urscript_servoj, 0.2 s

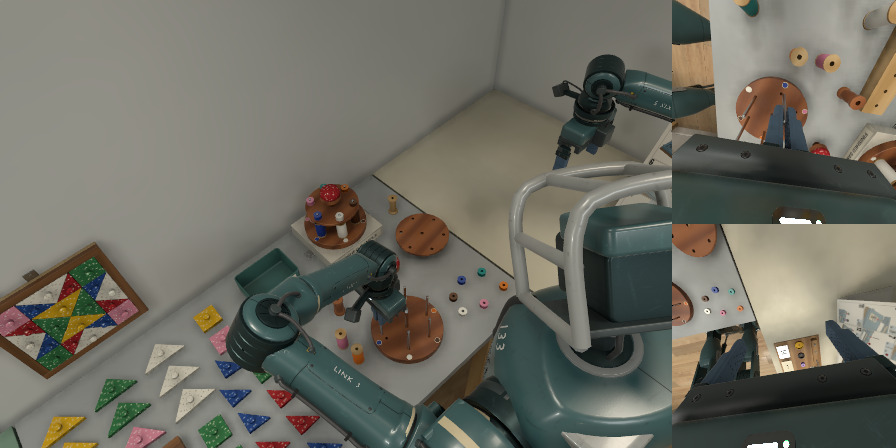R joints 31 103 -11 119 -70 103 -153, 302 -420 304, 0 0 -100, 0 -100 0, 110. L joints 114 19 -124 110 -76 60 -10, 391 64 126, 0 1 -100, 100 0 0, 5. Torso joints 379. Base. Camera -31 387 1089, 55 -33 -77, -63 -77 -12
servoj([0.5464, 1.7895, -0.1850, 2.0734, -1.2205, 1.7967, -2.6789]) # right
rq_move(0) # right
servoj([1.9813, 0.3395, -2.1633, 1.9258, -1.3255, 1.0444, -0.1665]) # left
rq_move(244) # left
set_torso([0.379])
set_base([0.000, 0.000, 0.0000])

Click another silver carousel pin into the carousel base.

servoj([0.5484, 1.7905, -0.1868, 2.0739, -1.2198, 1.7961, -2.6791]) # right
servoj([1.9517, 0.3212, -2.1799, 1.9304, -1.3622, 1.0140, -0.1320]) # left
rq_move(255) # left
set_base([0.000, 0.000, 0.0001])
